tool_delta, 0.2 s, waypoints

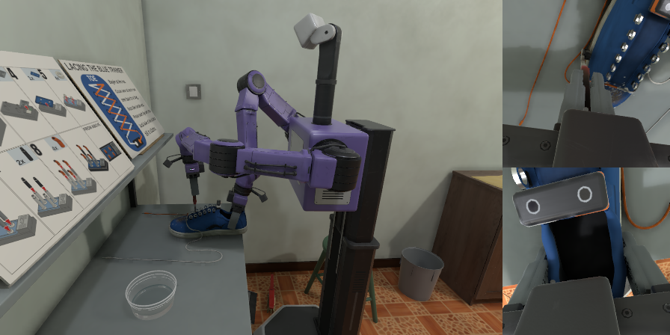R -63 525 926, -29 96 -2, -5 1 100, 73. L -213 426 974, 8 100 0, 25 -2 -97, 9. Base. Camera 567, 1 31 95, 100 -2 0

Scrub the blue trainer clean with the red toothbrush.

R499503506498499502490 L526504503497499492491 B500500500
